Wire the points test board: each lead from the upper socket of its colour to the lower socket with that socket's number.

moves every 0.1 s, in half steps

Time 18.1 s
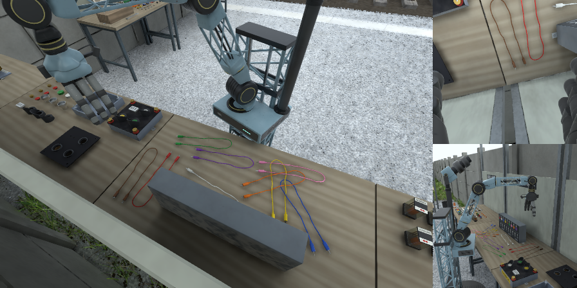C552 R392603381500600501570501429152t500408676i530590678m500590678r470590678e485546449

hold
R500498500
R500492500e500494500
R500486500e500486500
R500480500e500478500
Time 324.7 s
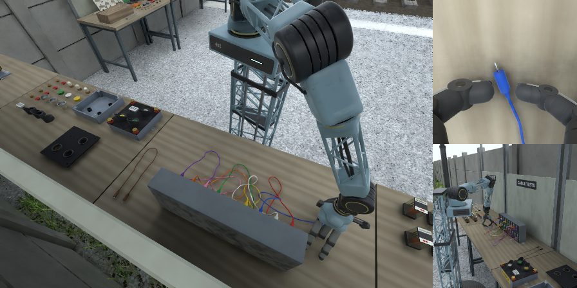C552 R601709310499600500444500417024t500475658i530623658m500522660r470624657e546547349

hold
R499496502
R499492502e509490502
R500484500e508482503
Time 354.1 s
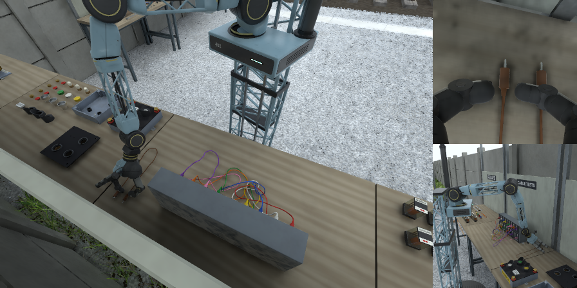C552 R391707345475581447406492533023t500476658i530625657m500522660r470625657e417544423

R498516496
R500512497t500503500m500498500
R503512500t500506500m500495500
R500510500
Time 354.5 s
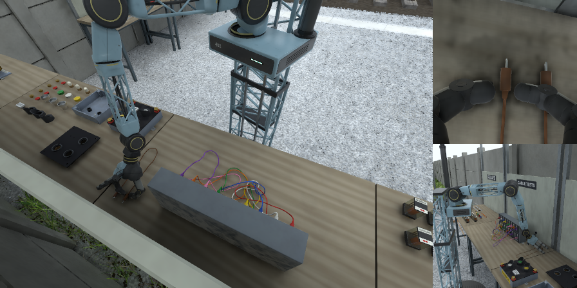C552 R391711344475581447406493533019t500478658i530625657m500520660r470625657e417547422

R499506502m500495500
Rt500503500m500495500
Rt500503500m500495500
Rm500495500
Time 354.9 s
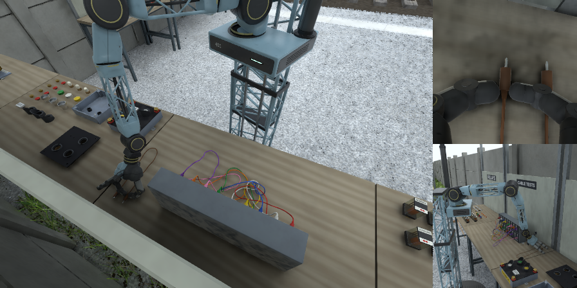C552 R391711344475581447406492533009t500482657i530625657m500514660r470626656e417547422

Rt500503500m500501500
R500502500t500501499m500496498
Rt500501499i500498502m500495497r500497503
Rt500501499i500497503m500493497r500496504
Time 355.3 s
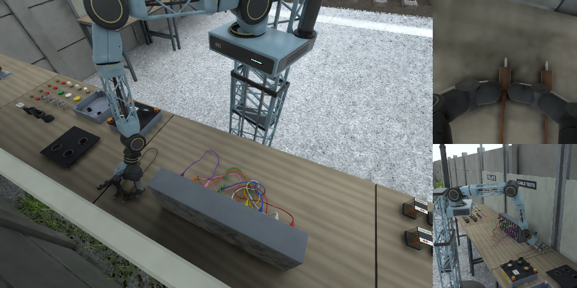C552 R391711344475581447406492533007t500483657i530625657m500513660r470626656e417547422

R502492501t500502499i500496503m500495498
R503482502r500496504
R502474507t500503499i500498501m500495498r500497503
R503468510t500504498i500495504m500494497r500498502
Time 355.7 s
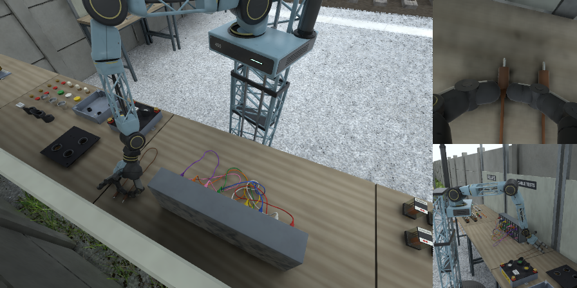C552 R391708345475581447406492533006t500482658i530620661m500512660r470621660e417544423

R504458511t500505498i500493505m500493497r500497503
R504454511i500493505r500496503
R501470508t500506497i500492505m500492496r500495504
Ri500493505m500491495r500496503
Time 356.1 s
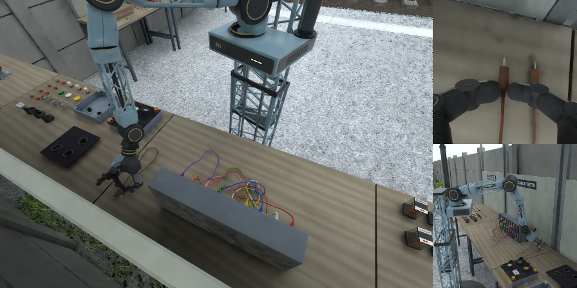C552 R392700347475581447406492533006t500483658i530613666m500512660r470615666e418536425

Rt500507496i500493504m500490494r500498502
Ri500493504m500489494r500498501
Rt500508496i500492505m500488494r500498501
R503496502i500494504r500497502
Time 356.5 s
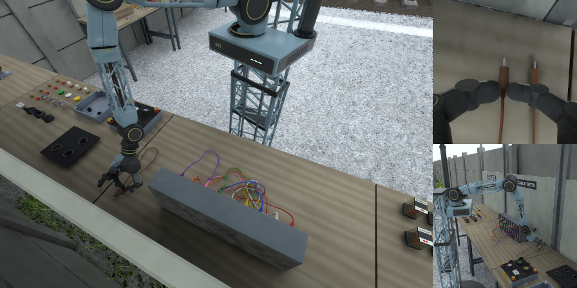C552 R392700347475581447406493533006t500483658i530604671m500512660r470611668e418536425

R520482510t500508495i500494504r500494504
R540464520i500493503r500493504
R561452532
R574450539t500509495m500486492e527434485
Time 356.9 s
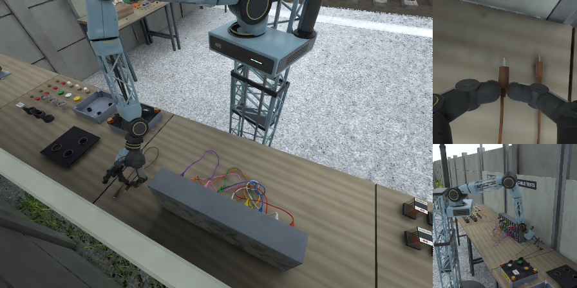C552 R400693352475581447406492533006t500483658i530596675m500512661r470604672e420528425

R581450539t500511494m500484491r500496502e529434485
R585450537t500511493m500483490r500496502e529438489
R586450536t500512493i500502500m500482489e527444491
R587452534501502498500i500503499m500481489e527446491
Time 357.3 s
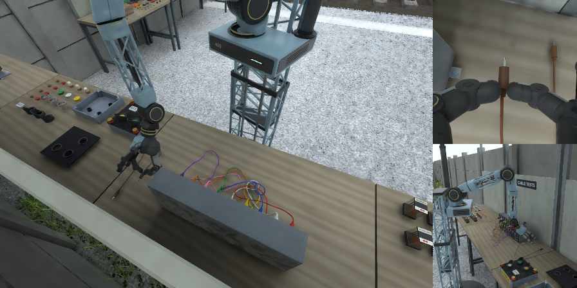C552 R417682360475580446406492533006t500483658i530596676m500512661r470600674e426514422

R590454531500502497500t500513492i500504498m500480488
R592454528500502497500i500503498r500501499
R595456525498504496500t500514492m500479487
R597460521498504496500t500514491m500478486
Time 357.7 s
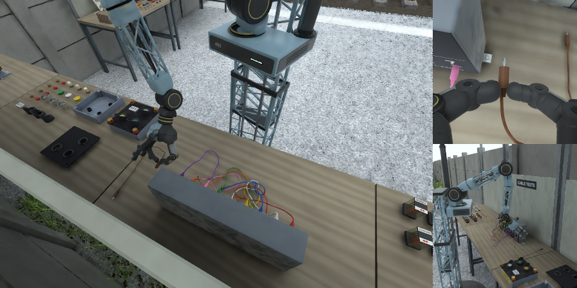C552 R437672366475581447407494536006t500483658i530600674m500512661r470600674e432504420

R598464517496504495500
R600470511496506495500t500515490i500499501m500477485r500499500
R602484502495508494500
R602502492496508492500t500516490i500498501m500476484r500498501e516530449
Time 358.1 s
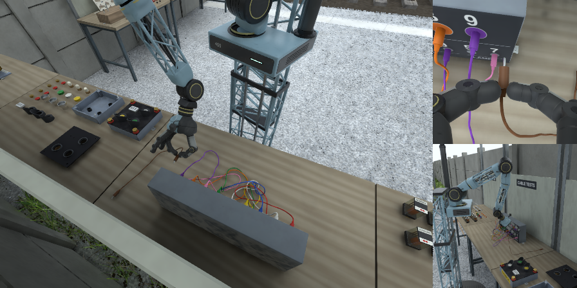C552 R458666369475580445408499540006t500483659i530600674m500512661r470599674e437502415

R587534478494508491500e507566438
R566562467493510492500t500514491i500496502m500479487r500496502e493598437
R538584461493510492500t500510494i500494503m500484491r500494503e479612451
R513590460493508492500t500509494i500495502m500487492e481614465
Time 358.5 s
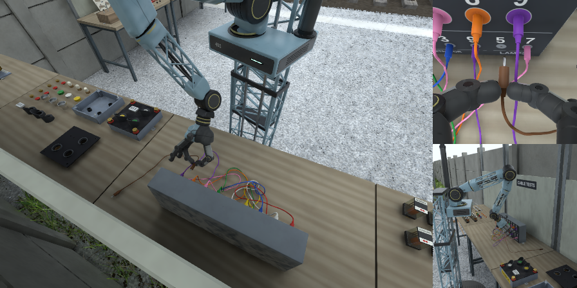C552 R473677362476579444412506546006t500483659i530596676m500512661r470596675e436520402

R498586463494506495500t500510495i500498501m500484491r500497501e483600477
R490576467495504496500t500512493m500482489
R488562470t500513492m500479487r500501500
R487546477498502499500t500515491m500477485
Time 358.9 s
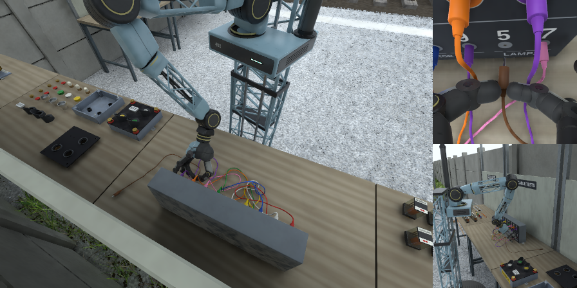C552 R471694355476578442413510549006t500483659i530594677m500512661r470593676e433538398

R493524487t500516490m500475483
Rt500513492i500499500m500479487r500498501
Rt500510494i500497501m500484491r500496501
Ri500498501m500486492r500498501
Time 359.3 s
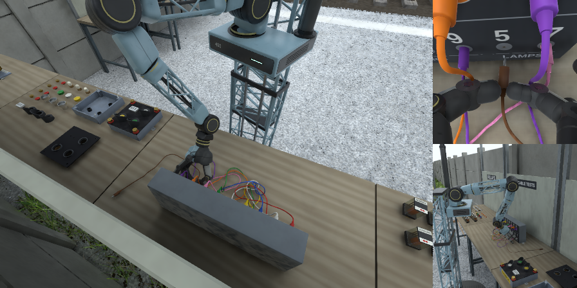C552 R471697353476578442414510550005t500483659i530592677m500512661r470592677e433541398

R498500499i500501500
R498500496r500502499
R496498492
R496498489
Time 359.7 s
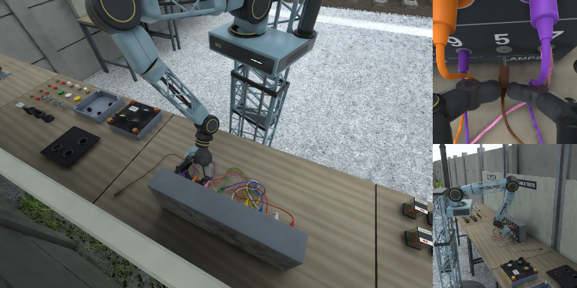C552 R470697352476578442414510550005t500483659i530594677m500512661r470593677e433541398

R497498488
R497498490
R496500492
R496500492
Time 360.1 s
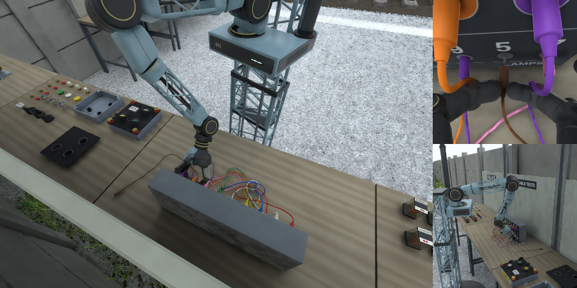C552 R469697350476578442414510550005t500483659i530594677m500512661r470594677e433540397

R496500492
R495500494498504499500
R494500495498506499500
R495500496500506500500
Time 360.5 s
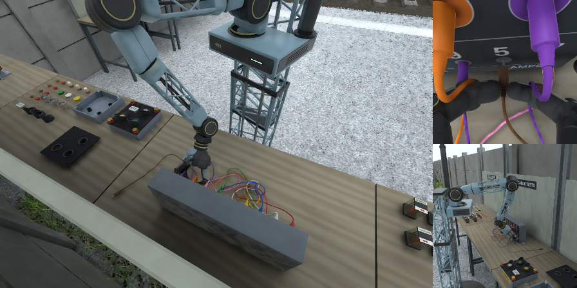C552 R468697349475578442415511552006t500483659i530594677m500512661r470594677e433540398

Rt500511494i500501499m500483490r500501500
Rt500513493m500480488
Rt500514492m500478486
Rt500516490m500476483
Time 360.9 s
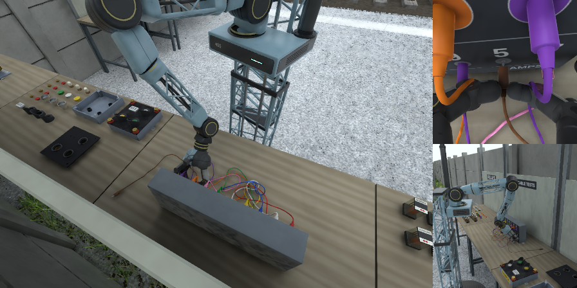C552 R468696349474578442416511553005t500483659i530595676m500512662r470595676e433540397

Rt500517489m500473481
Rt500519488m500471479
R495500496t500519487m500470478
R494500495500502500500
R493498492t500520487
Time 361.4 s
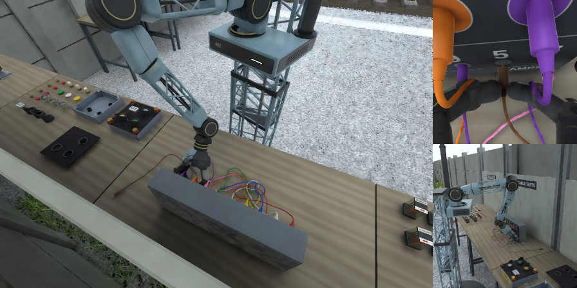C552 R468696348474578443416511553005t500483659i530595676m500512662r470595676e433540397

R493500492500502500500t500519487
Rt500515491i500508497m500477484r500508496
Rt500505496i500517491m500492493r500517491
R494500495t500498499i500522487m500503498r500528482
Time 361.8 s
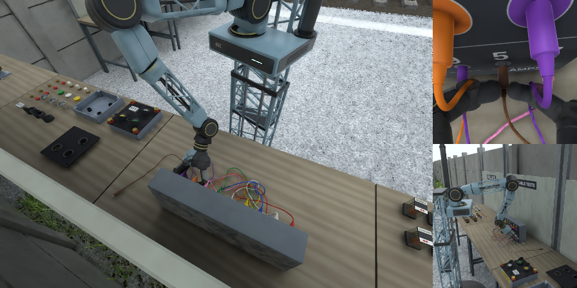C552 R468696348474578443416511553006t500483659i530605671m500513661r470605671e434540397

Rt500497499i500517489m500505498
Ri500515488m500506499r500513490
Rt500497500i500510492r500506495
Rm500504500
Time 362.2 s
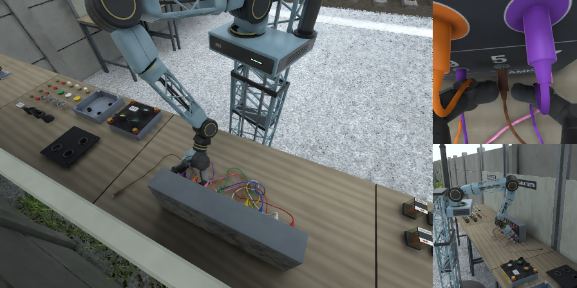C552 R467696347473578443416511553014t500481658i530623658m500518659r470624658e433539397

hold
R502502501500502500500t500499500
R505504504m500500501
R505508506500502500500
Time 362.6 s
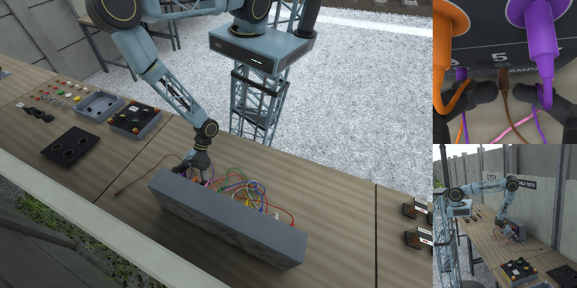C552 R468697348473578443417511554016t500480657i530625657m500519660r470624658e434540397

R507512508500504500500t500501501m500500501
R505514506t500505500m500496500
R505514504m500495500
hold
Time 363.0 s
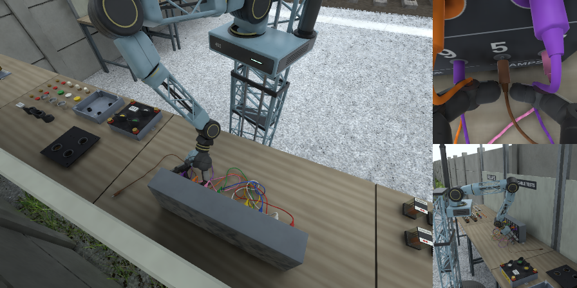C552 R469699349472578443418511556008t500484658i530625657m500515659r470624658e434543396

Rt500504500m500496500
R500502500m500496500
Rt500501499m500496499
Rt500508495i500496503m500485492r500497502
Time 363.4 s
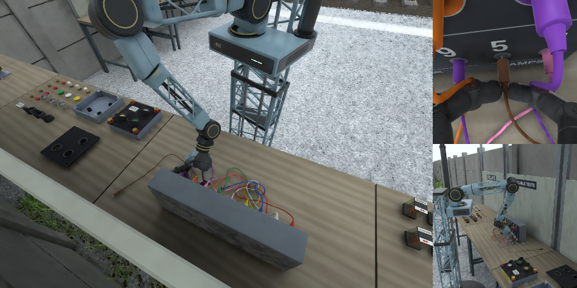C552 R469699349472577443418511556004t500485658i530625657m500512660r470624658e434544396

R498500499500502500500t500515490i500493506m500476485r500494505
Rt500518488i500490508m500474482r500491508
R498500499i500492506r500492506
R498502496500500500500t500518488i500494504m500476484r500494504
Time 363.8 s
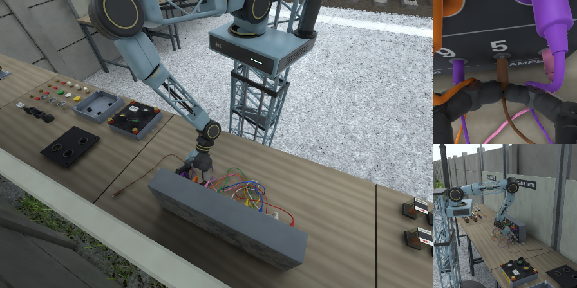C552 R469700349472578444418511556000t500486657i530610669m500508657r470613667e434544396

R496502492t500518489i500497502r500495503
R494502488r500494504
R492502484r500493504
R489504481i500503498r500493504
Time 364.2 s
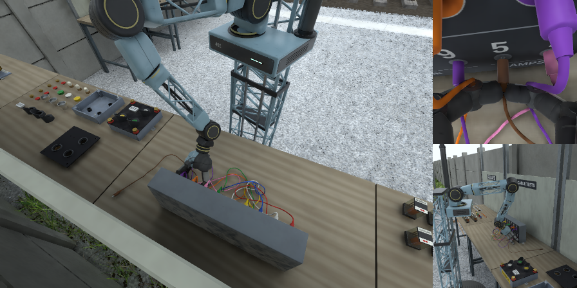C552 R469700348472578444418511556000t500486657i530605672m500509657r470605672e434544395

R489504479
R488504476m500476485r500495502
R490502477
R490500477r500495502
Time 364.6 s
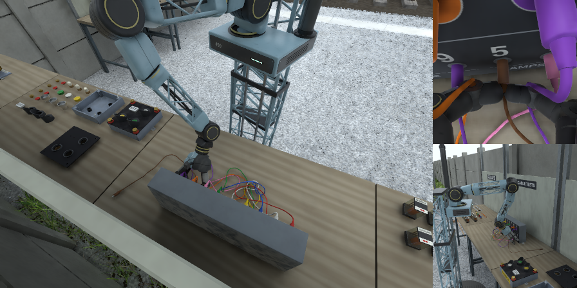C552 R468700347472578444418511556000t500487656i530605672m500509656r470599674e434544395

Ri500502498r500495502
hold
hold
R492498484t500514492i500506496m500478488r500502499
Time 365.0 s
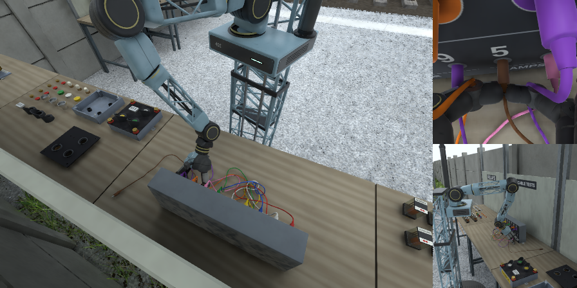C552 R468700347472578444418511556000t500487656i530602674m500509656r470595676e434544395

R496496489t500507496i500510494m500489495r500513493
R496496492t500497500i500516489m500503502r500521488
R498496496t500494501i500514490m500508503r500523486
R498496499t500494501i500508494m500508503r500519487
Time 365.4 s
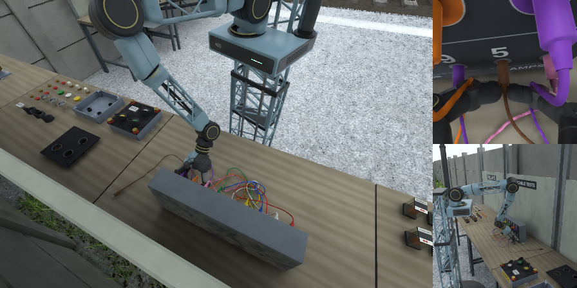C552 R468700347472577444418511556007t500483657i530616664m500513658r470617663e434544395

R500500503t500495501i500506495m500508503r500511491
R502500504t500496501i500505495m500506502
Ri500505496r500503497
Ri500505496m500503502r500504496
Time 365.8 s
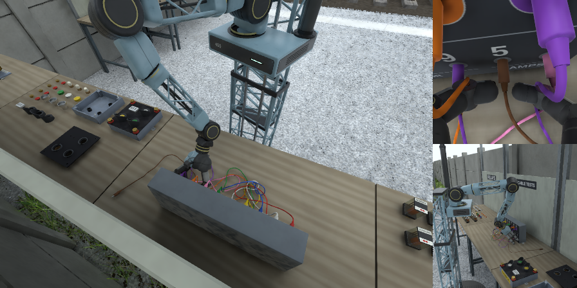C552 R468699348472578444418511556015t500480658i530619662m500519660r470622660e434544396

Rt500498501
R500498503i500505496
R509478517t500499501i500503497m500501501
R519452535502502501500r500503497
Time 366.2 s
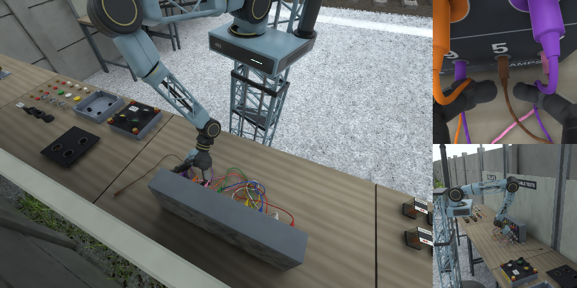C552 R469696350471578444418510556018t500479658i530623659m500520662r470622660e434542396

R522430550t500501500i500502498m500499499e506438509
R522420557500502503500t500499499m500500498
R517416561502502504500t500497499i500504496m500502498
R507416563502504504500m500503499r500503497
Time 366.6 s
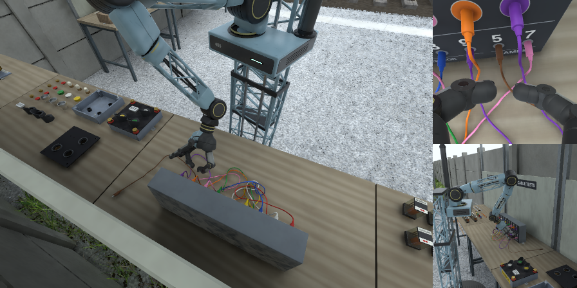C552 R473679363469578445419508558019t500478658i530622659m500520660r470621660e435528399

R487418560502506507500
R460428555502508507500
R428456538504508508500r500503497
R404486520504506508500
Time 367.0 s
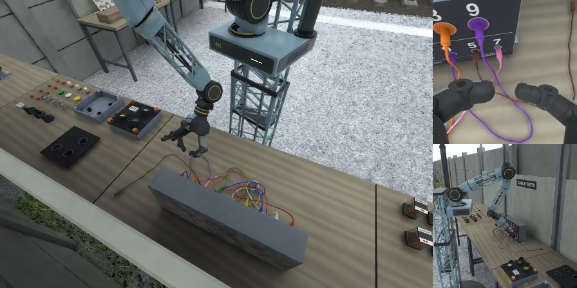C552 R462667373462577449422503562023t500476657i530622659m500522660r470619662e435512408

R395510503502506507500
R395522493502506507500r500503497
R397530487504506505500
R399534481502506504500r500503497e489514511
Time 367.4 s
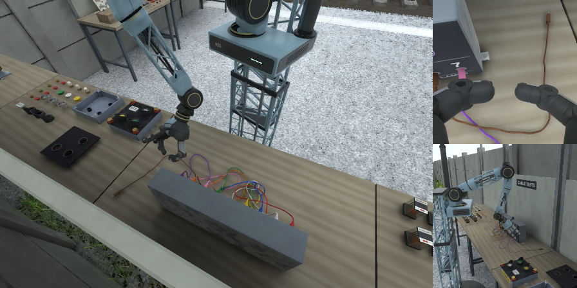C552 R440672371457576452424498565023t500476657i530622659m500522660r470618663e431511416

R401538477502504504500r500503497
R403540476502504504500
R403540476502504504500
R405542475502504504500
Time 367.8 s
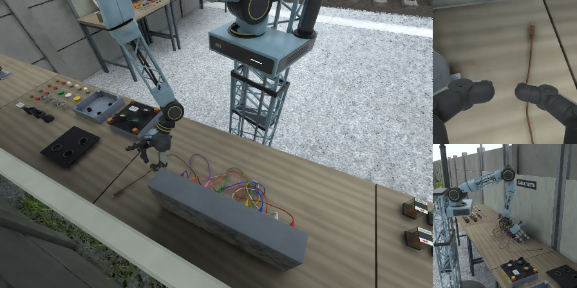C552 R419681366453576454426495567023t500476657i530622659m500522660r470615665e428516418

R406542471502504504500r500506495
R408544469502502504500
R409546468502502504500
R412548470502504504500r500505496
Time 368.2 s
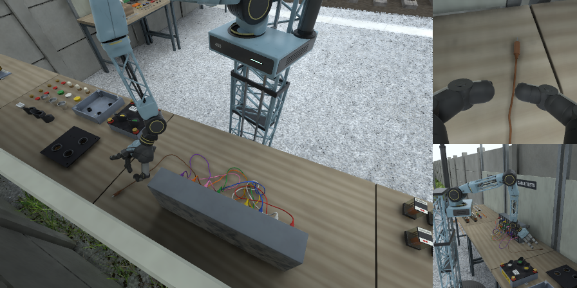C552 R398691359451575456428492568023t500476657i530622659m500522660r470618663e424526417

R421546472r500505496
R433544476500502503500r500505496
R449542481500502503500r500505496
R467538487
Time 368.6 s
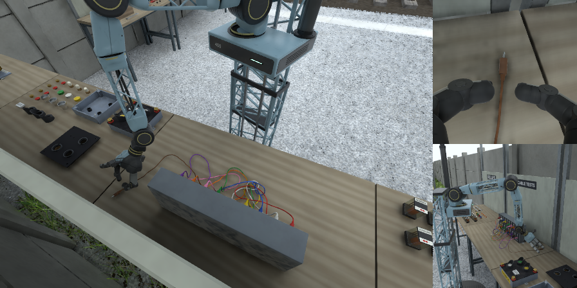C552 R385701354449574457429491570023t500476657i530622659m500522660r470623658e422537416

R485522493
hold
R500498500r500502498
hold
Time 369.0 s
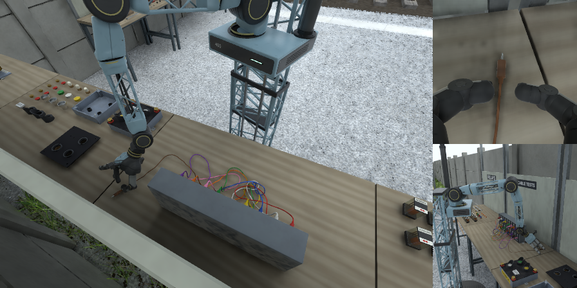C552 R384702354448574457429491570023t500476657i530622659m500522660r470623659e422540415

R500502497
R496506492e505508486
R488512486r500503497
R485516481
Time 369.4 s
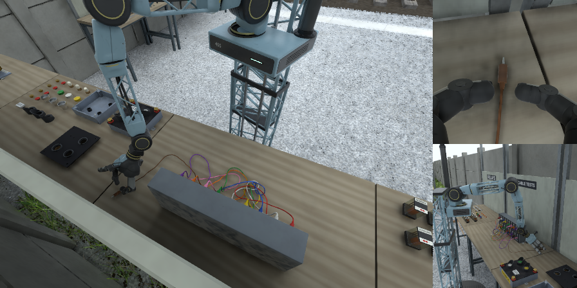C552 R382704351448574457429491570023t500476657i530622659m500522660r470623659e422541413

R485520483
R489520489
R495520494
R500518497
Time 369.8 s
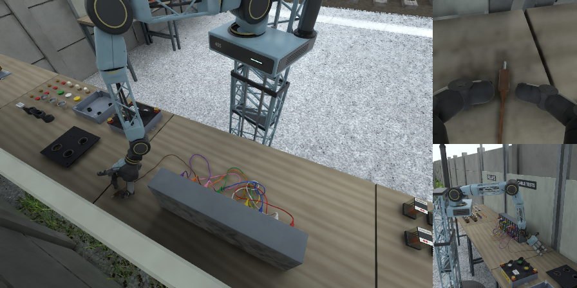C552 R380709349449574457429491570023t500476657i530622659m500522660r470622659e422546412

R498514499t500502500i500503497m500499500r500502498
R499510502t500505500m500495500
R502508501
Ri500503497m500495500
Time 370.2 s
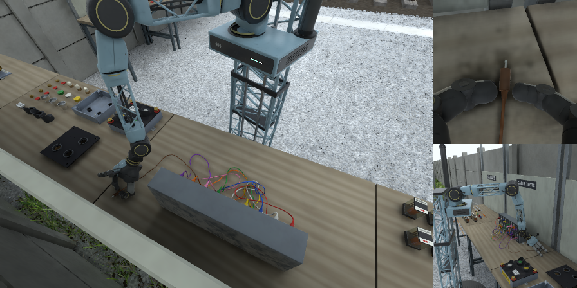C552 R380710349448574458429490569015t500479657i530621660m500518660r470623659e423548411

Rt500503500m500495500
R499504502498502499500t500503500m500495500r500502498
Rt500503500m500495500
R502502501t500504500m500495500
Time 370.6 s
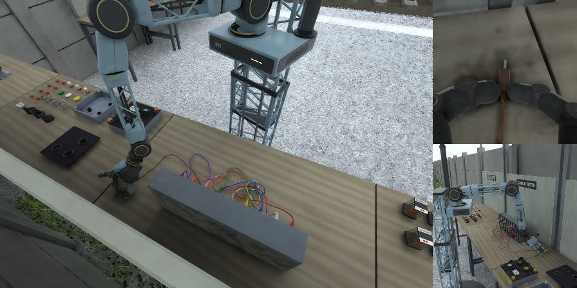C552 R380711349447574458429489570008t500482658i530621661m500513660r470623659e423549410

Rt500504500m500500501
Rt500502499m500496498
R500502503t500502498i500502498m500494496r500499500
R502494504t500503498i500500499m500491496r500498502
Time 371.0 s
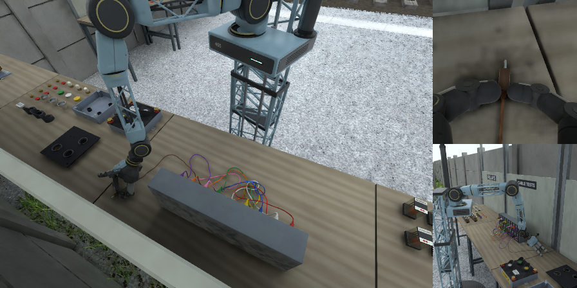C552 R380710349448574458429489570006t500483658i530620661m500513660r470622659e423548411

R504484505t500504498i500499500m500491496r500497502
R505476506m500491496r500498502
R505468506t500506497i500501499m500490495
R508458509t500507496i500502499m500489494r500495504
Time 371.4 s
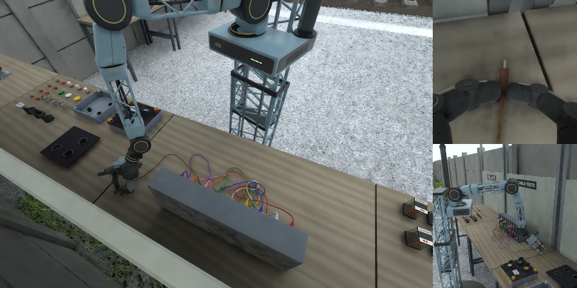C552 R381705350448574458429490570006t500483658i530614666m500512661r470620662e423544412

R510456507i500500499
R506470505t500508496i500499501m500488493r500494505
Ri500495503m500487493r500497502
Rt500508495i500492505m500487492r500497502
